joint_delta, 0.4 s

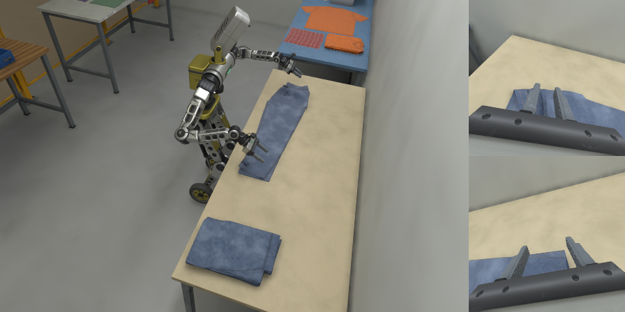R joints -20 54 23 121 -136 50 18, 464 -424 955, 85 -2 -53, -2 -100 0, 73. L joints -9 62 13 106 -127 39 12, 514 461 961, 87 -1 -49, -1 -100 0, 28. Torso joints 407. Base. Camera 630 -1663 2205, -18 67 -72, 95 30 4

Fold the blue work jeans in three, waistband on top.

R570592432466579608533500 L627563382458571619508489
